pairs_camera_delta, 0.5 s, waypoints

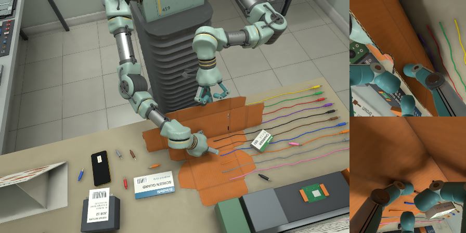R 140 142 979, 53 30 80, 68 -70 -19, 9, tips 0 1 145, 15 9 108, -17 9 108. L 140 -55 884, 16 82 55, -18 -53 83, 11, tips 0 2 147, 17 -9 108, -17 -10 108. Base. Camera 944, -7 -49 -87

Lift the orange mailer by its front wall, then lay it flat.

R: position x=-4 y=+6 z=+13 rotation rx=-0.3 ry=-0.8 rz=+0.6 grip=+23 thumb thumb_x=+0 thumb_y=-35 thumb_z=+12 index index_x=+2 index_y=+1 index_z=+0 middle middle_x=+0 middle_y=+0 middle_z=+0 | L: position x=-15 y=-39 z=+74 rotation rx=-10.3 ry=+2.6 rz=-0.6 grip=+2 thumb thumb_x=+0 thumb_y=-5 thumb_z=-3 index index_x=-1 index_y=+0 index_z=+0 middle middle_x=+1 middle_y=+0 middle_z=+1 | base forward=+0 left=+0 turn_left=+0.0
